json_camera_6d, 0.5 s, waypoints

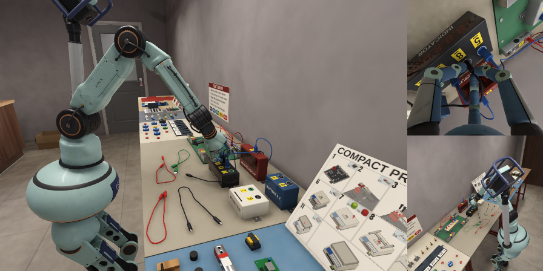R 92 90 963, 42 63 65, 56 -75 36, 13, tips 0 -27 146, 8 2 144, -8 2 144. Base. Camera 499, -1 -94 -33
{"arm": {"position": [0.092, 0.090, 0.963], "rotation": [-0.714, -0.208, 0.668, 0.558, -0.746, 0.364], "gripper": 0.013, "thumb": [0.000, -0.027, 0.146], "index": [0.008, 0.002, 0.144], "middle": [-0.008, 0.002, 0.144]}, "base": [0.000, 0.000, 0.000]}

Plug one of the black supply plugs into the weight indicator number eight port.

{"arm": {"position": [0.089, 0.093, 0.962], "rotation": [-0.714, -0.208, 0.668, 0.558, -0.745, 0.365], "gripper": 0.000, "thumb": [0.000, -0.026, 0.146], "index": [-0.005, -0.001, 0.137], "middle": [0.004, -0.001, 0.139]}, "base": [0.000, 0.000, 0.000]}
